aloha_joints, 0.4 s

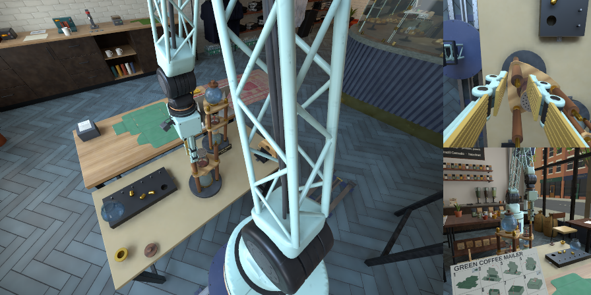R joints 1 18 142 0 19 -83, 487 -9 1101, 2 0 -100, 99 -14 2, 38. Torso joints 234. Base. Camera 43 163 1661, 53 -40 -75, -60 -80 0
[0.021, 0.317, 2.471, 0.004, 0.334, -1.454, 0.21, 0.234, 0.000, 0.000, 0.000]

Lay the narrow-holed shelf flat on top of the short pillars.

[0.083, 0.233, 2.420, 0.011, 0.475, -1.522, 0.21, 0.234, 0.000, 0.000, 0.000]
